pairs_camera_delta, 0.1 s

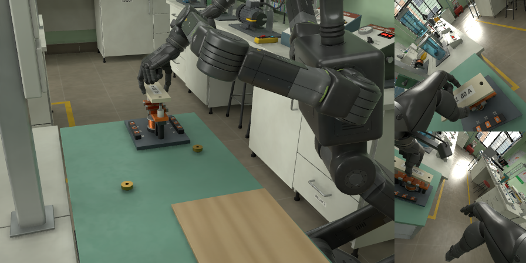R 13 -295 1435, -2 91 42, -100 -2 -1, 96, tips 15 -12 123, 21 106 124, 4 106 125, -13 107 122, -28 104 102. L -125 -127 1239, -3 91 42, 95 -11 31, 33, tips 15 -15 124, 15 -80 125, 7 -45 63, -10 -42 56, -22 -41 51. Base. Camera 556, 2 -91 -42

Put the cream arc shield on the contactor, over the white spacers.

R: position x=+0 y=+0 z=+0 rotation rx=+0.1 ry=+0.0 rz=+0.0 | L: position x=+0 y=+5 z=+2 grip=-15 thumb thumb_x=+1 thumb_y=-20 thumb_z=-3 index index_x=+2 index_y=+20 index_z=-3 middle middle_x=+0 middle_y=+0 middle_z=+0 ring ring_x=+0 ring_y=+0 ring_z=+0 little little_x=+1 little_y=+1 little_z=+1 | base forward=+0 left=+0 turn_left=+0.0
